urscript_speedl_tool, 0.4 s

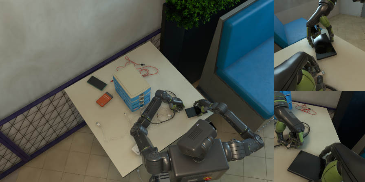R 381 1797 888, -41 91 -11, -28 -1 96, 47, tips 17 4 124, 15 86 125, 7 45 63, -10 43 56, -22 42 51. L 252 1816 886, 14 93 -35, -92 -1 -40, 1, tips 18 -35 106, 19 -57 107, 6 -43 68, -10 -40 61, -21 -39 55. Base. Camera 1812, -2 86 50, 100 2 0

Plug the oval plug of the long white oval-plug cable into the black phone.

speedl(in_tool([-0.002, -0.002, 0.008, 0.00, 0.00, 0.00]), a=5) # right
rq_move(172) # right
set_thumb([0.001, 0.026, -0.003]) # right
set_index([0.002, -0.022, -0.002]) # right
set_middle([0.000, 0.000, 0.000]) # right
set_ring([0.000, 0.000, 0.000]) # right
set_little([0.000, 0.000, 0.000]) # right
speedl(in_tool([0.005, 0.001, -0.014, 0.01, 0.00, -0.01]), a=5) # left
rq_move(254) # left
set_thumb([0.000, -0.013, -0.007]) # left
set_index([0.001, 0.012, -0.005]) # left
set_middle([0.000, -0.001, -0.006]) # left
set_ring([0.000, -0.001, -0.003]) # left
set_little([-0.001, -0.003, -0.006]) # left
set_base([0.000, 0.000, 0.000])
